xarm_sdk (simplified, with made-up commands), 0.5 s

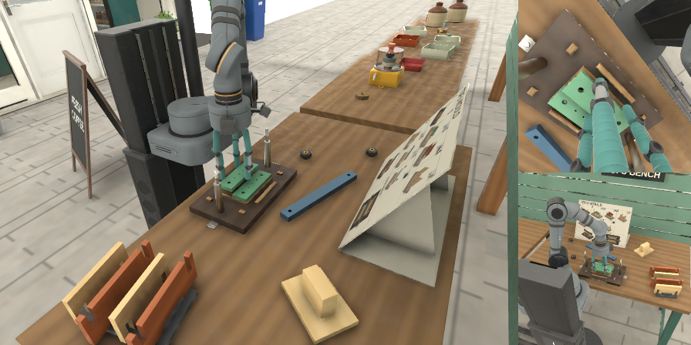R 298 -105 63, 0 0 -100, -100 1 0, 60. Base. Camera 746 -681 546, -45 69 -56, 85 52 -4
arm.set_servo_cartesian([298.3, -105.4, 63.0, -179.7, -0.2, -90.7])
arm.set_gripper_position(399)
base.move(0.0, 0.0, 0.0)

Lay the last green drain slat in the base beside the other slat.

arm.set_servo_cartesian([298.2, -105.2, 52.4, -180.4, -0.4, -90.3])
arm.set_gripper_position(335)
